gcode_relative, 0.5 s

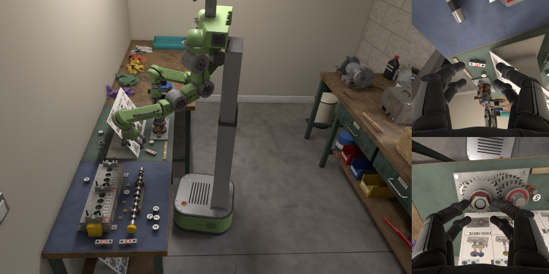R 361 -48 962, 0 -1 -100, -14 99 -1, 38, tips 19 -27 146, 18 27 147, -18 27 146, -18 -27 147. L 373 373 972, -9 -41 -91, 98 -21 0, 55, tips 19 36 146, 18 -36 146, -18 -35 146, -18 35 147. Base. Camera -120 1704 2023, 7 -81 -58, -99 -11 5

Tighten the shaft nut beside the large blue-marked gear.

T1 G91 G1 X-12.0 Y13.1 Z-0.2 A0.4 B0.0 C62.1 S37.9
T2 G91 G1 X0.0 Y0.0 Z0.0 A0.0 B0.0 C0.0 S55.5
